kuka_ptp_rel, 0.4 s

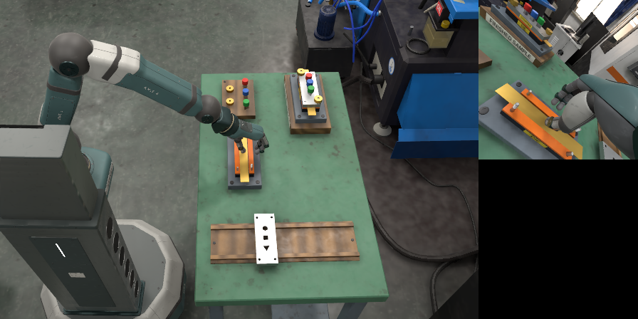R joints 84 14 116 10 2, 131 -533 61, 3 -4 -100, 7 -100 4, 25, tips 15 25 125, 23 66 126, 6 65 125. Torso joints 483. Base. Camera -746 -505 1171, 60 0 -80, 2 -100 1

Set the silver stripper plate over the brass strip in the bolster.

PTP_REL {A1 2.17, A2 1.45, A3 -8.15, A4 8.22, A5 -1.24}
GRIP(59.4)
SET_thumb({thumb_x -0.1, thumb_y -15.9, thumb_z -0.1})
SET_index({index_x 0.0, index_y 20.6, index_z 0.0})
SET_middle({middle_x 0.0, middle_y 21.1, middle_z -0.1})
